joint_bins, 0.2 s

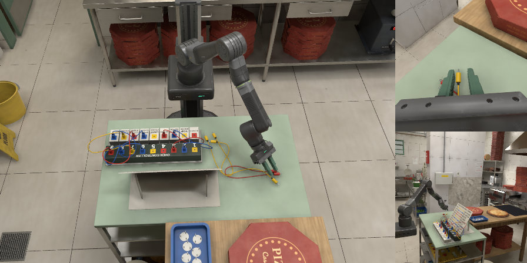R joints -32 57 70 47 8 125, 690 369 91, 57 48 -67, 67 -74 4, 25. Torso joints 537. Base. Camera 1490 17 1536, -58 1 -81, 3 100 -1

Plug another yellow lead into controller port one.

125 137 123 124 123 142 57 128 128 128 128
